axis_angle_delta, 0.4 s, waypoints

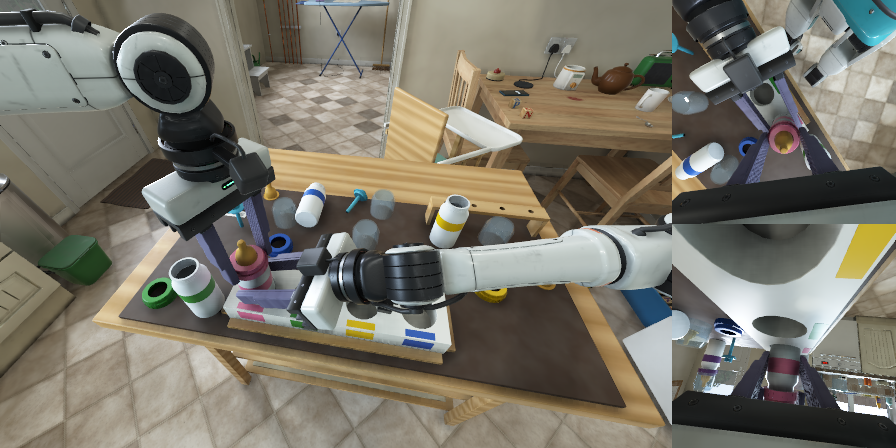R 386 132 934, 26 84 -47, -95 30 0, 53. L 387 134 989, 0 0 -100, -83 56 0, 56. Base. Head 0 46. Camera 151 0 1309, 70 0 -72, 0 -100 0

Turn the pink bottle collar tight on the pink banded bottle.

right position: 0.0 0.0 0.0; rotation: 0.38 -0.89 0.26 0.2; gripper: 4.9
left position: 0.0 0.0 0.0; rotation: -0.01 0.00 -1.00 41.7; gripper: 4.0
base: 0.0 0.0 0.0
